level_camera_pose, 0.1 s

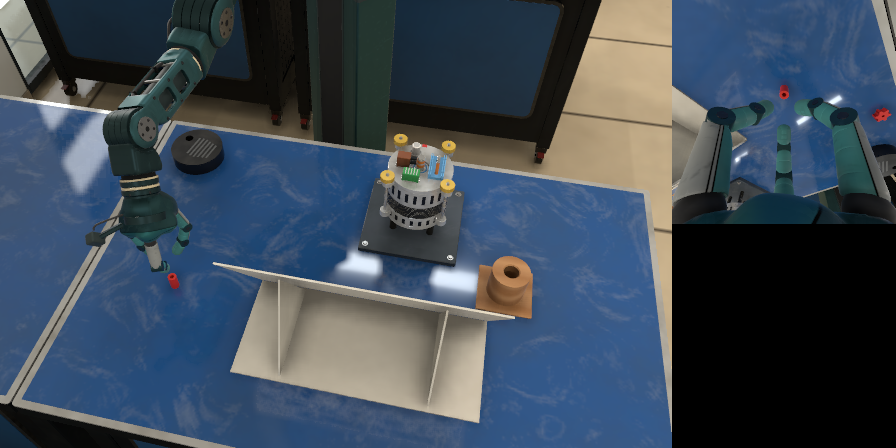R -313 884 644, 0 100 0, -15 0 99, 30, tips 0 -23 153, 20 12 153, -20 12 153. Base. Camera 981, -1 78 63, 100 1 0
R422721411500600500485500599030t500500500i500500500m500500500 B500500500

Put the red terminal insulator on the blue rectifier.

R422726411500600500485500599030t500500501
